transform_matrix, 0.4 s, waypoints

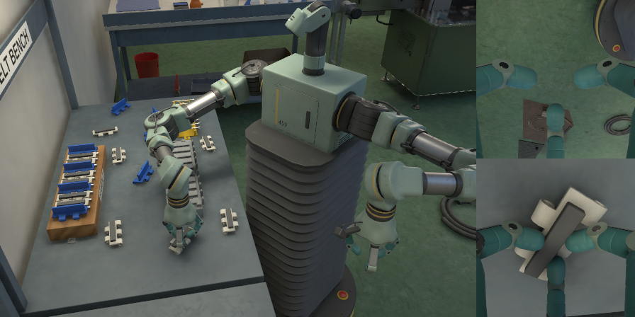R 525 -74 13, 0 0 -100, -23 97 0, 21, tips 0 -20 132, 15 9 131, -15 9 131. L 360 420 170, 0 0 -100, 0 -100 0, 38, tips 0 27 133, 23 -13 132, -23 -14 132. Base. Camera 1052 660 942, -59 -56 -58, -69 73 -1
right matrix: -0.974 -0.226 0.002 0.525 -0.226 0.974 0.002 -0.074 -0.002 0.002 -1.000 0.013; gripper: 0.021; thumb: 0.000 -0.020 0.132; index: 0.015 0.009 0.131; middle: -0.015 0.009 0.131
left matrix: 1.000 0.001 -0.002 0.360 0.001 -1.000 0.000 0.420 -0.002 0.000 -1.000 0.170; gripper: 0.038; thumb: 0.000 0.027 0.133; index: 0.023 -0.013 0.132; middle: -0.023 -0.014 0.132
base: 0.000 0.000 0.000

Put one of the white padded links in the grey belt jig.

right matrix: -0.970 -0.243 0.001 0.524 -0.243 0.970 0.001 -0.076 -0.001 0.001 -1.000 0.048; gripper: 0.016; thumb: 0.000 -0.017 0.131; index: 0.015 0.008 0.131; middle: -0.014 0.007 0.131
left index: 0.023 -0.014 0.132
